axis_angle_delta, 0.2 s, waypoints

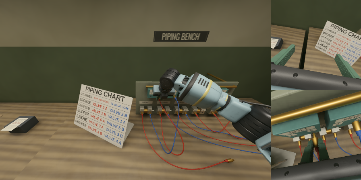R 656 -157 1067, 49 0 -87, -2 -100 -1, 14. L 360 516 1251, 83 -9 -55, -11 -99 0, 110. Base. Camera 169 0 1405, 87 0 -49, 0 -100 0

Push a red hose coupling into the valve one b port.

right position: 1.1 0.1 0.0; rotation: -0.40 -0.91 -0.05 0.1; gripper: 0.0
left position: 0.1 0.0 0.1; rotation: 0.02 -1.00 0.01 0.5
base: 0.0 0.0 0.0
